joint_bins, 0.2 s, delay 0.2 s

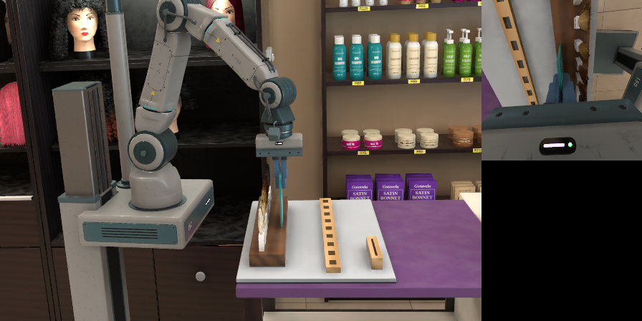R joints 4 12 -21 117 5 51 -123, 439 -154 147, 0 0 -100, -99 -10 0, 3. Torso joints 545. Base. Camera 658 -1633 632, -20 94 -27, 98 20 -5

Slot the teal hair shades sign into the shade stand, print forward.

128 128 128 128 128 128 128 0 128 128 128 128
